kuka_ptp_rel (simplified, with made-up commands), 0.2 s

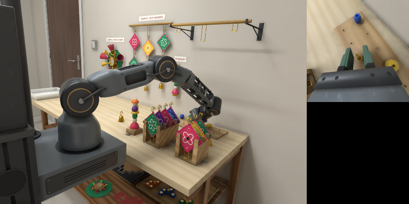R joints 20 66 61 60 65 62, 678 -64 57, 33 72 -61, 91 -41 0, 28. Torso joints 448. Base. Camera -228 -604 410, 71 66 -25, 69 -72 5

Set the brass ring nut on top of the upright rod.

PTP_REL {A1 -0.07, A2 1.81, A3 -0.81, A4 0.43, A5 -0.54, A6 -0.93}
